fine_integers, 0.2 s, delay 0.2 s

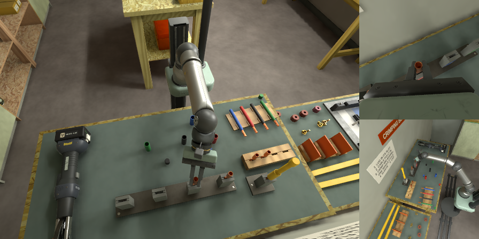R 816 -140 1263, 66 -27 -70, -38 -92 0, 15. Base. Camera 959 -232 1938, -51 12 -85, 21 98 1
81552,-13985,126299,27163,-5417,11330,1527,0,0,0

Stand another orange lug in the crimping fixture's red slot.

81531,-13913,125457,27293,-5357,11315,27,0,-3,0
